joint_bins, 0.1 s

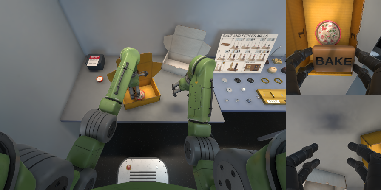R joints 5 -26 81 67 125 143 28, 496 -226 140, 21 0 -98, -2 100 0, 59, tips 19 -38 147, 18 37 147, -18 38 147, -18 -38 146. L joints -18 -2 84 25 51 -136 85, 527 58 113, -1 1 -100, -96 -29 1, 80, tips 18 49 147, 18 -47 147, -18 -48 147, -18 48 147. Torso joints 684. Base. Head 0 57. Camera 103 0 717, 54 0 -84, 0 -100 0

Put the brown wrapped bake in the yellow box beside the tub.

128 128 128 128 128 128 128 120 128 128 128 128 128 128 128 128 128 128 128 128 121 148 112 120 123 135 131 132 128 128 128 128 128 128 128 128 128 128 128 128 128 128 128 128 128 128
